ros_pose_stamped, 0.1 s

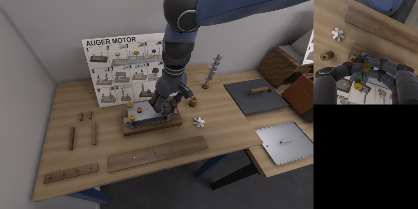R 812 -165 125, 0 0 -100, -13 99 0, 8, tips 0 -17 158, 15 14 160, -15 14 160. Base. Camera 530 34 588, 53 -28 -80, -42 -91 4
pose: {position: {x: 0.8121, y: -0.1653, z: 0.1250}, orientation: {x: -0.066, y: 0.998, z: -0.002, w: 0.001}}
gripper: {position: 0.0084}
thumb: {thumb_x: 0.0000, thumb_y: -0.0170, thumb_z: 0.1578}
index: {index_x: 0.0152, index_y: 0.0139, index_z: 0.1598}
middle: {middle_x: -0.0152, middle_y: 0.0138, middle_z: 0.1603}
base: {forward: 0.0000, left: 0.0000, turn_left: 0.000}

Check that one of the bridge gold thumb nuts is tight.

pose: {position: {x: 0.8119, y: -0.1647, z: 0.1259}, orientation: {x: -0.022, y: 1.000, z: -0.003, w: -0.002}}
gripper: {position: 0.0000}
thumb: {thumb_x: 0.0000, thumb_y: -0.0038, thumb_z: 0.1502}
index: {index_x: 0.0152, index_y: 0.0032, index_z: 0.1535}
middle: {middle_x: -0.0152, middle_y: 0.0017, middle_z: 0.1533}
